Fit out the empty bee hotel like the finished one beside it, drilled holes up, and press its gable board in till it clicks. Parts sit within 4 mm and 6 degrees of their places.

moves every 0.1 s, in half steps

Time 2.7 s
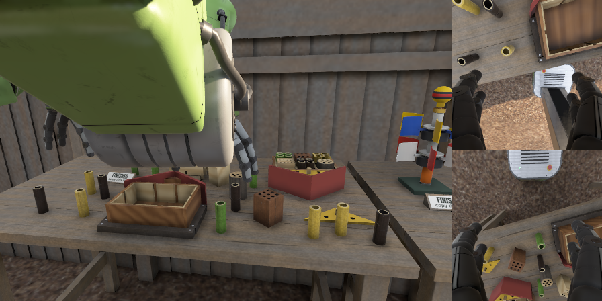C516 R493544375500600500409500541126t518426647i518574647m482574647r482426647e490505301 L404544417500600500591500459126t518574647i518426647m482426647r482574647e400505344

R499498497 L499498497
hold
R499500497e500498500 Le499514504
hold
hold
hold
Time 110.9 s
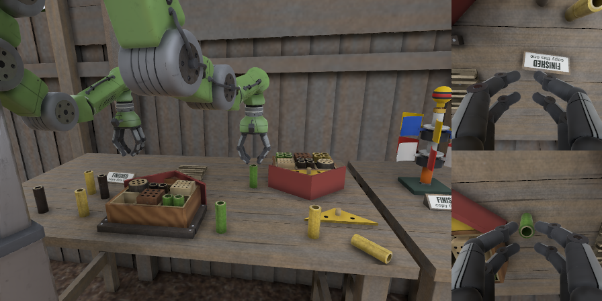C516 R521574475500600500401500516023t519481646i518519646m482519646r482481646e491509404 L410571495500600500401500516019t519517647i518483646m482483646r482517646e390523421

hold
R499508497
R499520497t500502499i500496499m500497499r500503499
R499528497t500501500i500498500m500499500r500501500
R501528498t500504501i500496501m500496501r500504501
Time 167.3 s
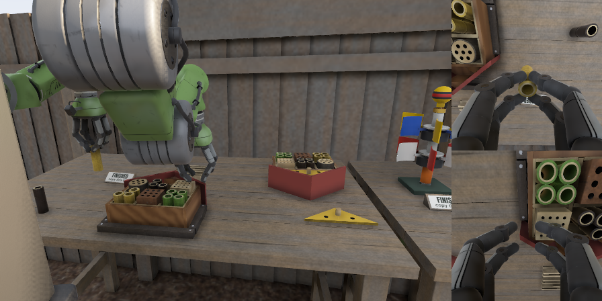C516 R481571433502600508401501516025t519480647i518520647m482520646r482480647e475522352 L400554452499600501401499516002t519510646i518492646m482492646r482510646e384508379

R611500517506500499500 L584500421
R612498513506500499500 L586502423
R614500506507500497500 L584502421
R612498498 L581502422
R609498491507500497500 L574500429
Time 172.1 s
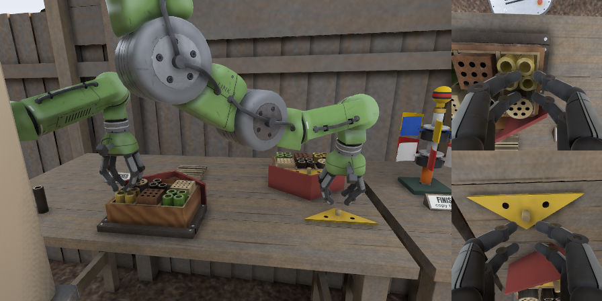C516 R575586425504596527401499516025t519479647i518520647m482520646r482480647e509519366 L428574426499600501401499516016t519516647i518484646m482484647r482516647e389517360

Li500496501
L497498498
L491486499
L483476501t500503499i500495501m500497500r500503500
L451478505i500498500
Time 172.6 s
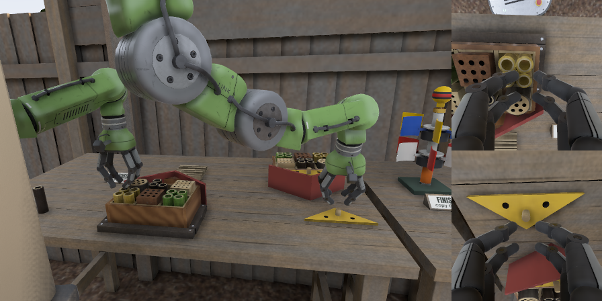C516 R576586426504596527401499516025t519479647i518520647m482520646r482480647e509519366 L425571427499600501401499516022t519517646i518480647m482483646r482517647e389516359

L418490510t500502500i500499500
L396498515i500501500
L388498516
L388498516i500501500
L389500515
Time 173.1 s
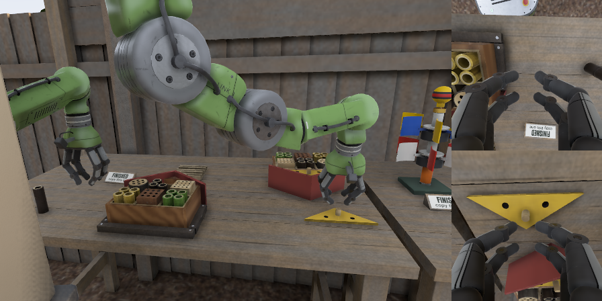C516 R575586425504596527401500516025t519479647i518520647m482520646r482480647e509519366 L399571431500600501401500516022t519519647i518480647m482481646r482519647e381517356

L391500516500502500500e478512504
Re500502500 L388500516
L388498516
L388496516
L395502514
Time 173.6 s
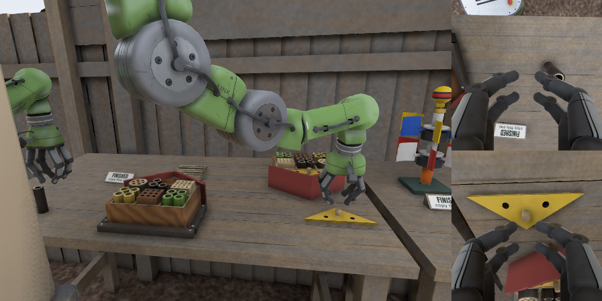C516 R575586425504596527401499516025t519479647i518520647m482520646r482480647e509520366 L371571436500600500401500517022t519519647i518481647m482481646r482519647e375519359

L406502514
L434512509
L463520504
L486516500
hold
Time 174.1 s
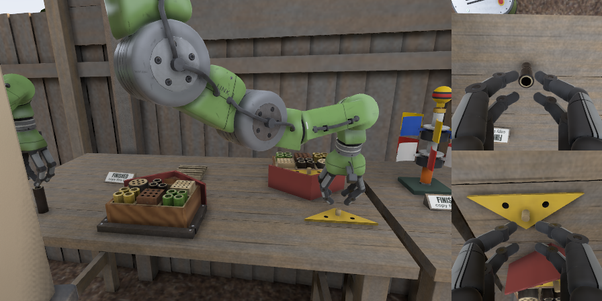C516 R575586426504596527401500516025t519479647i518520647m482520646r482480647e509520366 L359574438500600500401500517022t519519647i518481647m482481646r482519647e372520362

L499498497500500500500
L499500497
hold
L498502499t500498500i500503500m500502500r500498500
L498512499t500496499i500505499m500504499r500495499
L500524500t500498500i500502500m500502500r500498500
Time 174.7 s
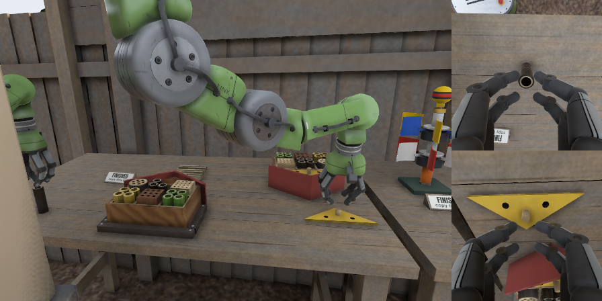C516 R575586426504596527401500516025t519479647i518520647m482520646r482480647e509520366 L359575438500600500401500517018t519517647i518483647m482482646r482517646e372520362

L499530497t500495500i500505500m500504500r500495500
L499528497
L499518497t500495500i500505500m500504500r500495500
Lt500495500i500505500m500504500r500495500
Lt500495500i500505500m500504500r500495500
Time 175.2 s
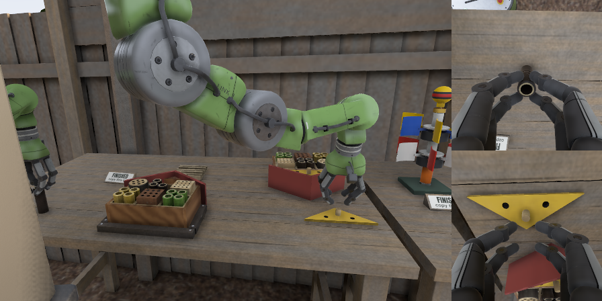C516 R575586426504596527401500516025t519479647i518520647m482520646r482480647e509520366 L359580438500600500401500517006t519510647i518488647m482487646r482511647e372522362

Lt500495500i500505500m500504500r500495500
Lt500499499i500502499m500501499r500499499
Lt499498499i500505498m500504499r500496498
L498498499
L498482499i500504498m500503499
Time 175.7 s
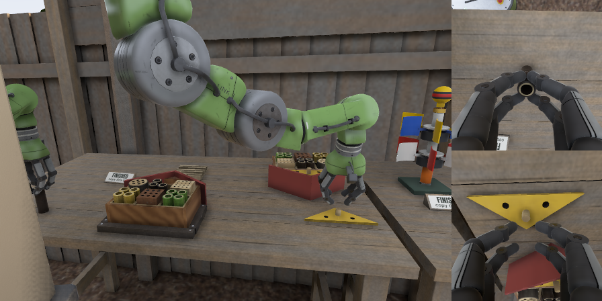C516 R575586426504596527401500516025t519479647i518520647m482520646r482480647e509520366 L359580438500600500401500517000t518507646i518491647m482490646r482509646e372522362

L498462499
L497438498
L499422497
L508414498
L526418498
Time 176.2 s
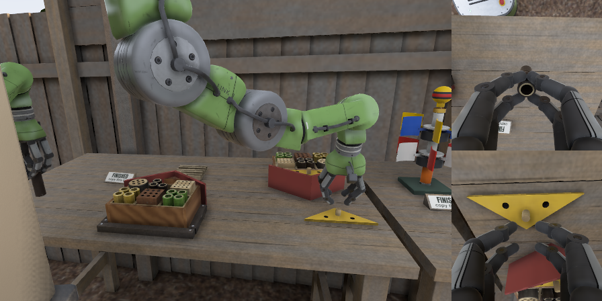C516 R575586425504596527401500516025t519479647i518520647m482520646r482480647e509520366 L360565438500600500401500517000t518507646i518492646m482490646r482509646e372516362

L553432500
L579452500
L599476499e527486503
L607492499e528496505
L608498500
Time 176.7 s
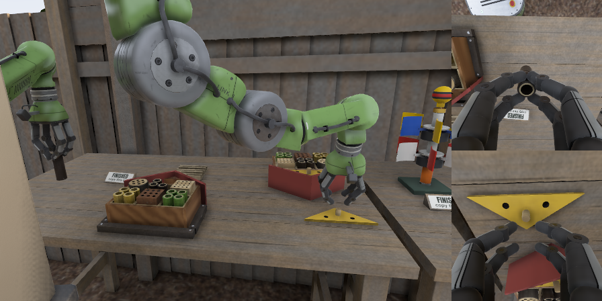C516 R575586425504596527401500516025t519479647i518520647m482520646r482480647e509520366 L380554438499600500401499517000t518507646i518492646m482490646r482509646e377510363

L608498500
L611500500
L609498499
L608498500
L608498500
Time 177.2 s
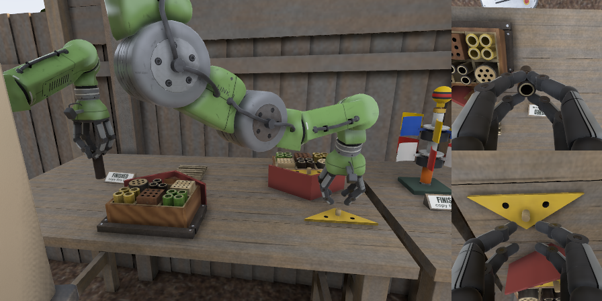C516 R575586426504596527401500516025t519479647i518520647m482520646r482480647e509520366 L409554438499600500401499517000t518507646i518492646m482490646r482509646e386508367

L608500500
L608500500
L608498500
Re502498501 L608498500e555490530
L602498499
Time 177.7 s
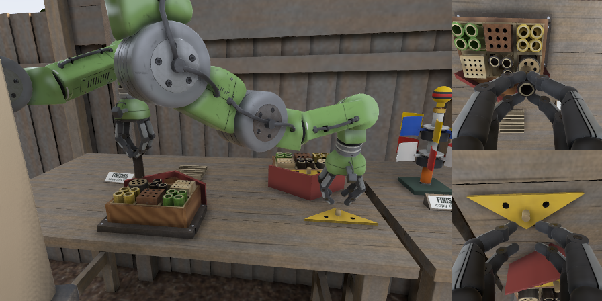C516 R576586426504596527401500516025t519479647i518520647m482520646r482480647e509520366 L437554439499600500401499517000t518507646i518492646m482490646r482509646e398504374

L595498499
L570496499
L546498500
L520498499
hold
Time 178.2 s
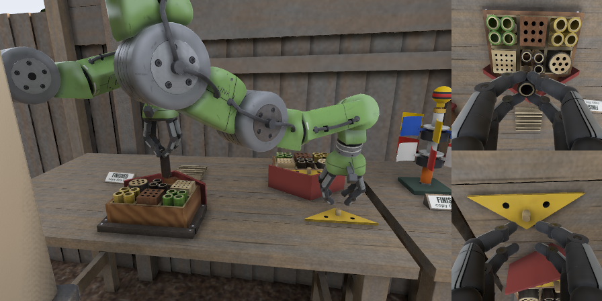C516 R576586426504596527401500516025t519479647i518520647m482520646r482480647e509520366 L454554439499600500401499517000t518507646i518492646m482490646r482509646e407501378

hold
hold
L498510496502500501500
L498522496
L498528496501500503500
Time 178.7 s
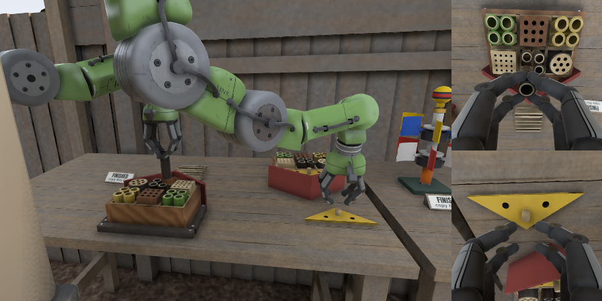C516 R575586426504596527401500516025t519479647i518520647m482520646r482480647e509520366 L454557439499600500401499516000t518507646i518492646m482490646r482509646e407502378

L497528498
L498534496502500501500
L497542498
L499548497
L498550499
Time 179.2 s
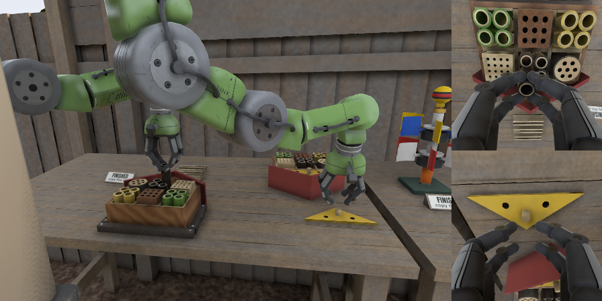C516 R575586425504596527401500516025t519479647i518520647m482520646r482480647e509520366 L454567439498600501401498516000t518507646i518492646m482490646r482509646e408506378

L499546497
L498532499
L498516499t500501499i500501499m500500499r500499499
L498506499t500505500i500496500m500496500r500504500
L499500497t500508500i500493500m500494500r500507500
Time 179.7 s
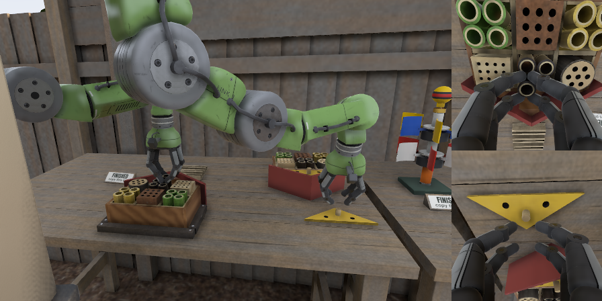C516 R576586426504596527401500516025t519479647i518520647m482520646r482480647e509520366 L454574439498600501401498516002t518509646i518491646m482489646r482510646e408509378

Lt500508501i500492501m500494501
Lt500504500i500493501r500505500
Li500494501r500502500
Li500495501m500500501
hold
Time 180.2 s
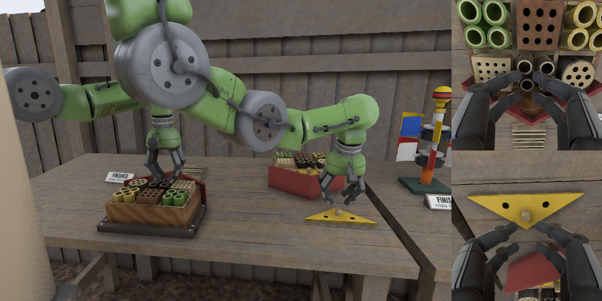C516 R575586426504596527401500516025t519479647i518520647m482520646r482480647e509520366 L454574439498600501401498516016t518516646i518484646m482484647r482516646e408509378

Lm500501500
hold
R498500499t500502500i500498500m500498500r500502500 Li500497501
R499512497t500504499i500494499m500495499r500506499 Li500498502
R498526496t500502500i500499500m500499500r500502500
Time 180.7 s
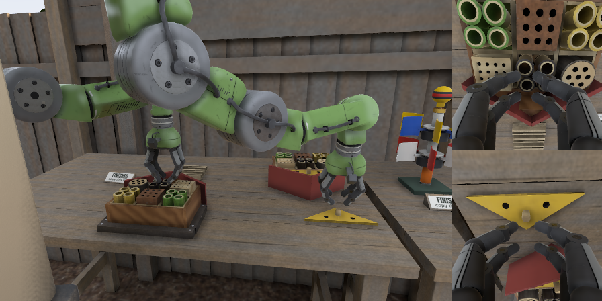C516 R576587426504596527401499516021t519481647i518518647m482518646r482481647e509520366 L454574439498600501401498516017t518516646i518483646m482484647r482516646e408509378

R498532496
R498528499501502498500
R498516499i500501500
hold
Re500508500 Le502498501
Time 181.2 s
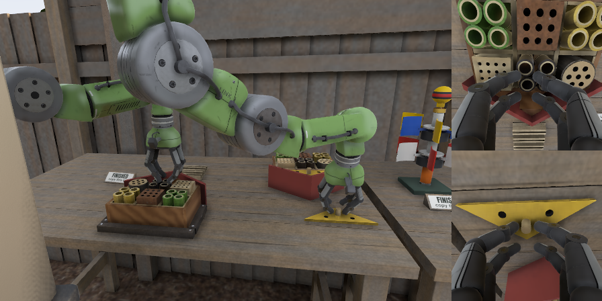C516 R575593425504596527401500517021t519482647i518519647m482519646r482482647e509521366 L454574439498600501401498516016t518516646i518484647m482484647r482516646e408508378

Rt500503500i500497500m500498500r500503500
R498498499t500505500i500495500m500496500r500505500
Rt500505500i500495500m500496500r500505500 Li500498501
Rt500505500i500495500m500496500r500505500
Rt500505500i500495500m500496500r500505500
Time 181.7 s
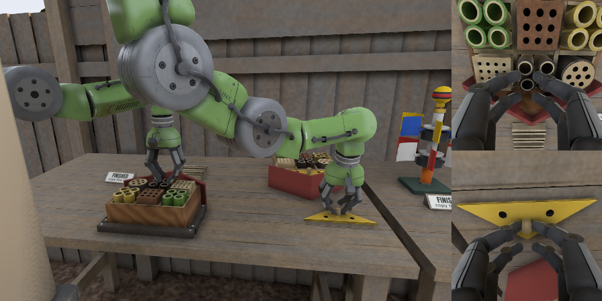C516 R575593425505596527401500517012t519487647i518514647m482515646r482487647e509522366 L454574439498600501401498516016t518516646i518484647m482484647r482516646e408508378

Rt500500499i500499500m500496500r500505500
Ri500500499m500496500r500505500
Rt500500499m500496500r500505500
Rm500496500r500505500
Rt499500500m500495500
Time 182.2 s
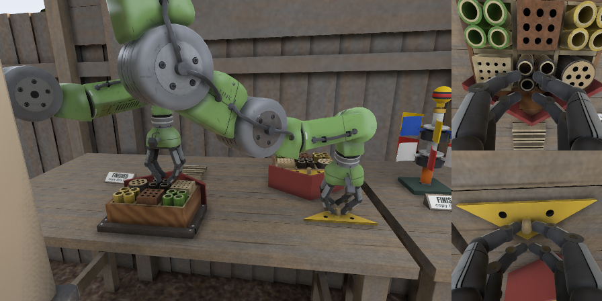C516 R575593425504596527401500517013t519486647i518515647m482509646r482494647e509522366 L454574439498600501401498516016t518516646i518484647m482484647r482516646e408508378

Rm500495500
Rt500502499i500496499m500497498r500504498
Rt500507497i500490496m500491495r500511494
Rt500512495i500484493m500485492r500517491
Ri500484493m500484492r500517491
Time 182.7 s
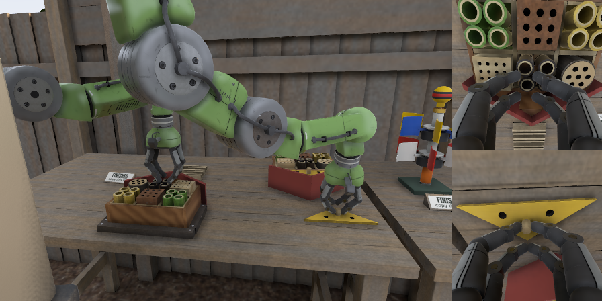C516 R575593425504596527401500517010t518488646i518513646m482507646r482496646e509522366 L454574439498600501401498516016t518516646i518484647m482484647r482516646e408508378

hold
hold
R498480499 L490488493
R498458499 L479476488
R498432499 L452476475i500500499
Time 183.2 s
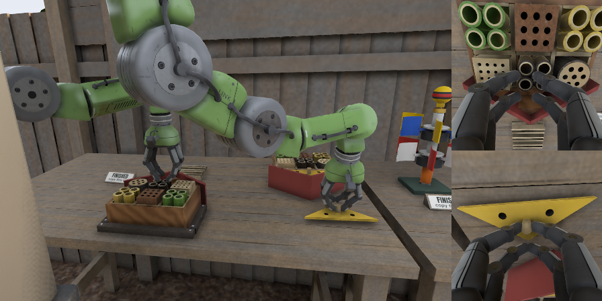C516 R575590426504596527401500517009t518488646i518513646m482507646r482496646e508522365 L453572438498600501401498516018t518516646i518482648m482484647r482516646e406508376

R494416498 L422490458i500501499e446530452
R477410502e501482503 L403498447498500499500i500502499e434536437
R456418509498502499500e478494500 L395500444
R427444516 L395500444498500499500
R404468525 L397500445
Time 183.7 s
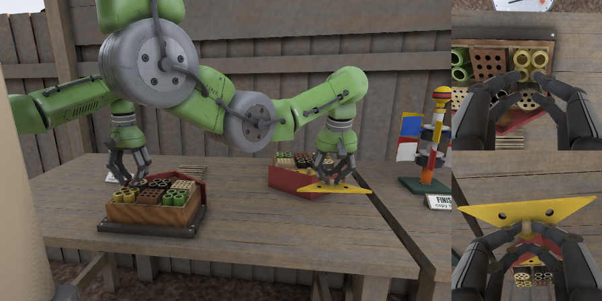C516 R567570427506596527402501518009t518488646i518513646m482507646r482496646e503520364 L430570426499600501401499516016t518516646i518484647m482484647r482516646e390515360

R392488529499500502500 L402500449
R389496529 L410500451
R387498528 L429500462
R389500529499502502500 L453500473498500499500
R389500529 L476500486
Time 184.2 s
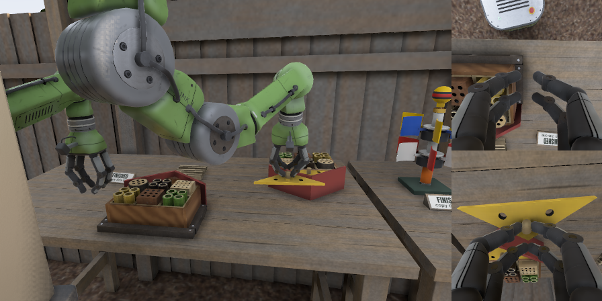C516 R539569435506596526402501519009t518488646i518513646m482507646r482496646e488524360 L410570416500600500401500516016t518516646i518484647m482484647r482516646e380517345

R389500529
R387498528 L498500499
R387498528
R388498526
R388500526
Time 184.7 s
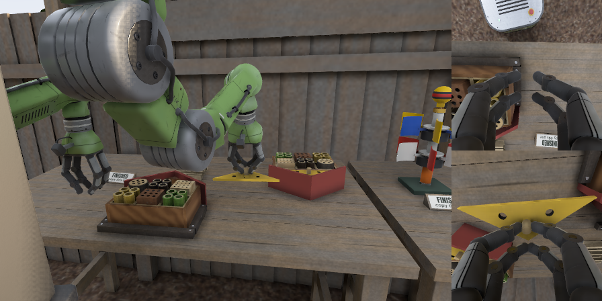C516 R511569443506597525402501519009t518488646i518513646m482507646r482496646e480526357 L409571416500600500401500516016t518516646i518484647m482484647r482516646e379517345

R387498528501502503500
R387498528
R389498529
R389500529500500500500
R389498529
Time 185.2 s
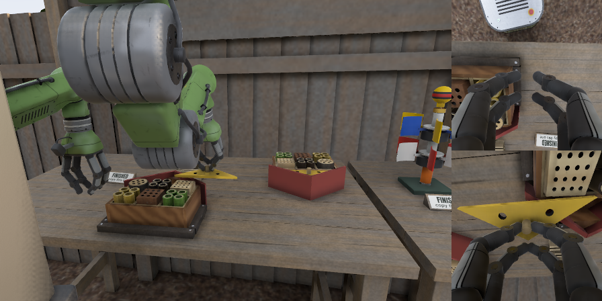C516 R482569451506597525402501520009t518488646i518513646m482507646r482496646e475527360 L409571416500600500401500516016t518516646i518484647m482484647r482516646e379517345

R390498527
R394498525501500503500
R402498524
R426498518499502502500
R451496513
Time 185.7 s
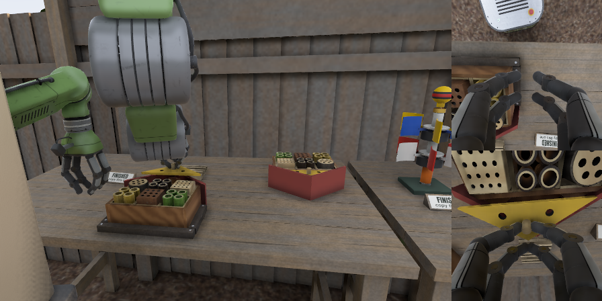C516 R457569457506597525402501521009t518488646i518513646m482507646r482496646e469525368 L409571416500600500401500516016t518516646i518484647m482484647r482516646e379517345

R475498505
hold
hold
hold
hold
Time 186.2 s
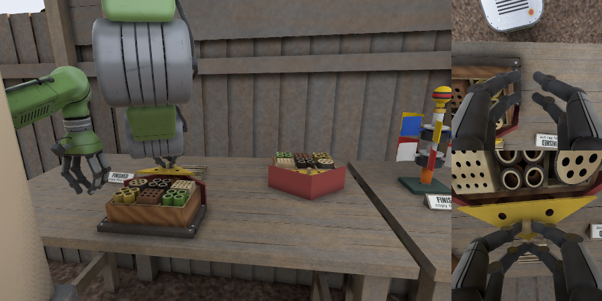C516 R453569458506597525402500521009t518488646i518513646m482507646r482496646e468525370 L409571415500600500401500516016t518516646i518484647m482484647r482516646e379517345

hold
R501500498
hold
Re501492496
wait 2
R501508498
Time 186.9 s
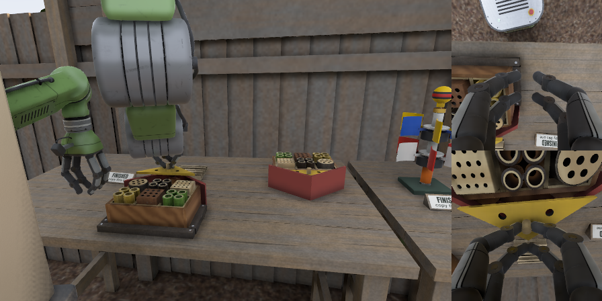C516 R454569458506597525402500521009t518488646i518513646m482507646r482496646e468524370 L409571416500600500401500516016t518516646i518484647m482484647r482516646e379517345

R501518498500502500500
R501524498
R501524498
R501518498
R500510500
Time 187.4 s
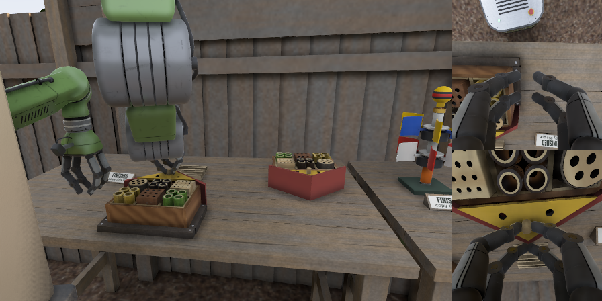C516 R454575458506597524403500522009t518488646i518513646m482507646r482496646e468526369 L409571416500600500401500516016t518516646i518484647m482484647r482516646e379517345

R501502503
R501502503
R500506500
R501510498
R499512497
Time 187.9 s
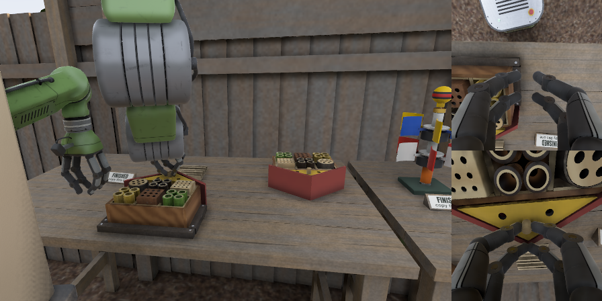C516 R454576459506597524402500522009t518488646i518513646m482507646r482496646e468526369 L409571416500600500401500516016t518516646i518484647m482484647r482516646e379517345

R499510497
R499506497
hold
hold
R501506498
R501510498
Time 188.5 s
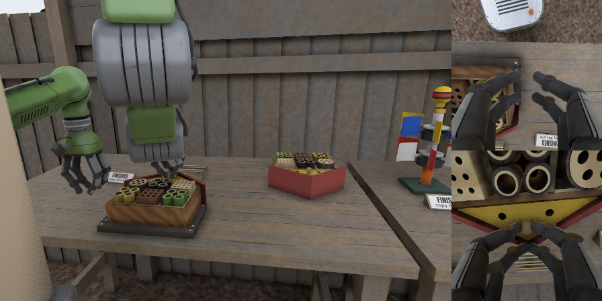C516 R454578459506597524402500522009t518488646i518513646m482507646r482496646e468527369 L409571415500600500401500516016t518516646i518484647m482484647r482516646e379517345

R501516498
R501522498
R501526498
R501528498
R501528498
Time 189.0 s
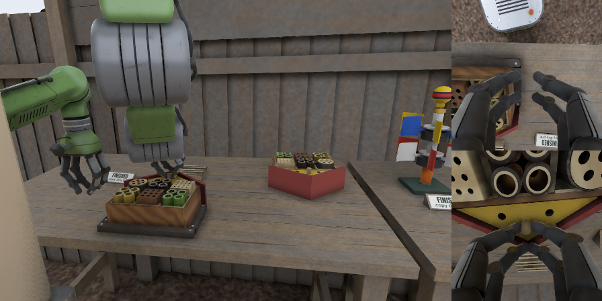C516 R454578459506597525402500522009t518487645i518512645m482507646r482496646e468527370 L409570415500600500401500516016t518516646i518484647m482484647r482516646e379517345

hold
R501520498
R501514498
R501506498
R501498498
hold
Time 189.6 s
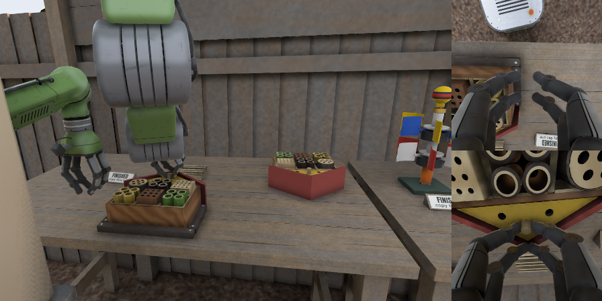C516 R454578459506597524402500522009t518487646i518512645m482507646r482496646e468527370 L409571416500600500401500516016t518516646i518484647m482484647r482516646e379517345

hold
hold
R499496497t500510497i500487495m500486494r500515493
R501494498t500508497i500489496m500489495r500512494
R501494498t500506498i500491497m500491496r500510496
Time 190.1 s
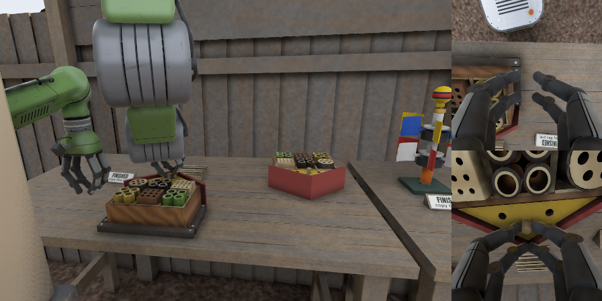C516 R454578459506597524402500522009t518488646i518513646m482507646r482496646e468527369 L409571416500600500401500516016t518516646i518484647m482484647r482516646e379517345

R500492500t500505498i500492497m500492497r500509496
Rt500504498i500493497m500493497r500508496
Ri500493498m500494498r500507497
R499496497t500504499i500494498
Rm500494498r500506497
Rt500503499i500496498m500496498r500505498 L499496497t500503500i500497500m500496500r500503500
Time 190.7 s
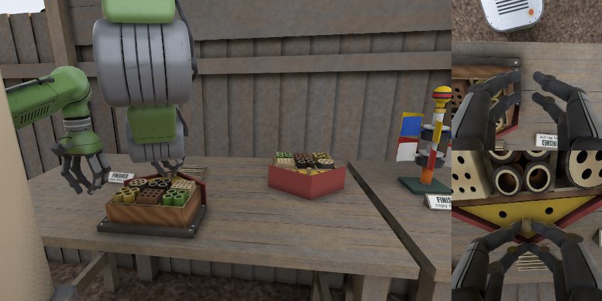C516 R454577459506597525402500522010t518487647i518513646m482508647r482496647e468526369 L409571416500600500401500516016t518516646i518484647m482484647r482516646e379517345

Rt500501499i500498499m500498499r500502499 L499482497t500509500i500491500m500491500r500508500
Rt500500499i500501500m500501500r500499500 L499464497t500514500i500486500m500486500r500514500
R499496497t500499500i500501500m500501500 L504450486t500517500i500483500m500483500r500517500
R499492497t500498500i500502500m500502500r500498500 L510444475t500517500i500482500m500482500r500518500
R499478497t500497500i500503500m500502500r500498500 L512460465t500513500i500486500m500485500r500514500
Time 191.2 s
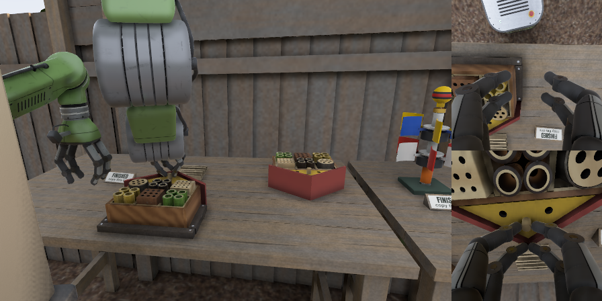C516 R454576459506597524402500522014t518485647i518515647m482510647r482494647e468526369 L410561413500600500401500516053t518535646i518466647m482466647r482534646e379513344

R501460498t500498500i500502500 L512480465i500491500
R503440499497500501500t500493500i500507500m500510500r500489500 L507496476
R509430501t500488500i500512500m500515500r500481500
R532436507492500502500t500484500i500516500m500519500r500477500 L501500498
R560452514486500503500t500482500i500518500m500520500r500478500
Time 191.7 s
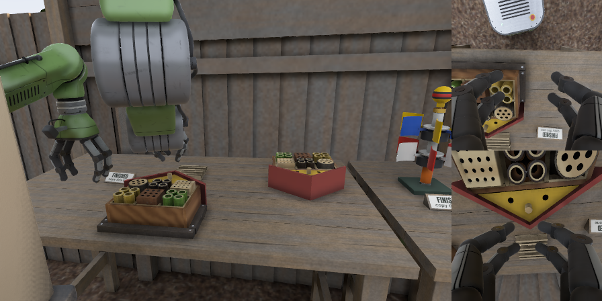C516 R457563459505597522402500522039t518472647i518527647m482524647r482477647e468522373 L411559409500600500401500516069t518543646i518458647m482457647r482542646e378511341

R589470521483500503500t500482500i500519500m500519500r500480500
R606488525483500503500t500489500i500512500
R611496524483500503500t500496500i500505500
R604498524483500503500
R580498517483500503500
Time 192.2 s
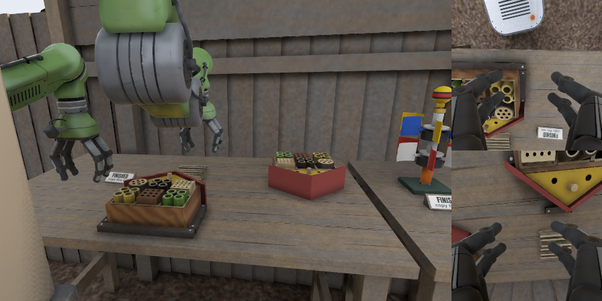C516 R482559466501600507402500522071t518457647i518543647m482542647r482458647e477514386 L412559409500600500401500516069t518543646i518458647m482457647r482542646e378511341

R553498511486500503500m500501500
R527498503492500502500r500499500
Re505482511
R499498497
hold
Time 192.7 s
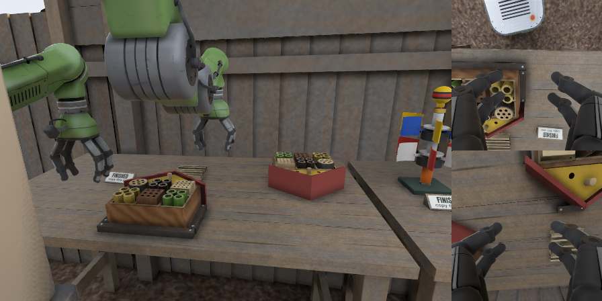C516 R489559467499600500402499522070t518457647i518543647m482543647r482457647e480509391 L412559409500600500401500516069t518543646i518458647m482457647r482542646e378511341

hold
hold
hold
hold
hold
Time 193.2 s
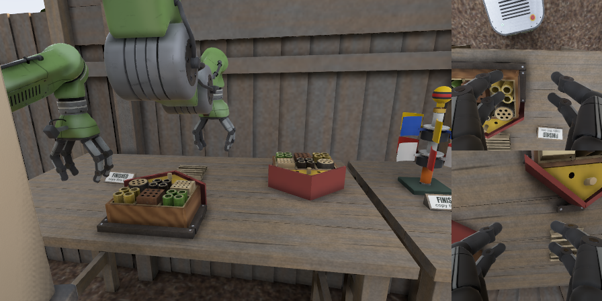C516 R489559467500600500402500522070t518457647i518543647m482543647r482457647e480509391 L412559409500600500401500516069t518543646i518458647m482457647r482542646e378511341

hold
hold
hold
hold
hold
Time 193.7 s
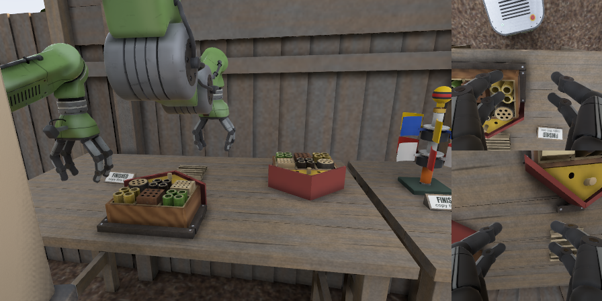C516 R489559467500600500402500522070t518457647i518543647m482543647r482457647e480509391 L412559409500600500401500516069t518543646i518458647m482457647r482542646e378511341

done
